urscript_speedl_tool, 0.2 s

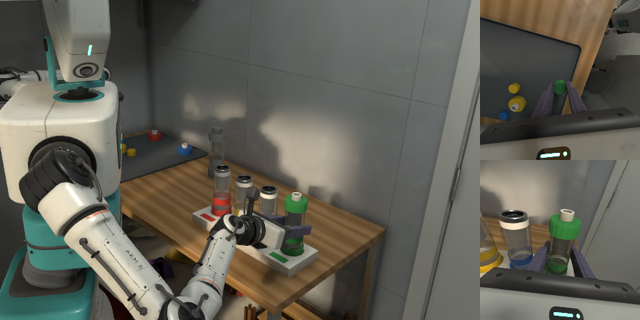R 168 600 1022, 68 30 66, 70 0 -72, 50. L -459 596 1526, 0 100 1, -37 1 -93, 33. Camera 1547, 1 38 92, 100 -4 0

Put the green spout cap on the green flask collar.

speedl(in_tool([0.000, 0.000, 0.000, 0.00, 0.00, 0.00]), a=5) # right
rq_move(179) # right
speedl(in_tool([0.236, 0.067, -0.063, 0.00, 0.00, 0.00]), a=5) # left
rq_move(212) # left
